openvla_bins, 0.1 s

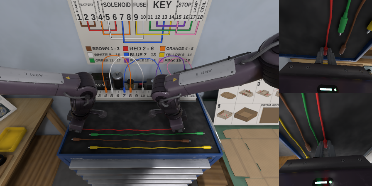R 186 162 637, 38 65 66, 1 -72 70, 11. L -284 162 636, -37 64 67, -2 72 -70, 11. Base. Head 0 46. Camera 584, 0 -70 -72

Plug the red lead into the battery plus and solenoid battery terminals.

128 126 126 130 128 132 0 128 126 126 131 129 125 1 128 128 128 128 128
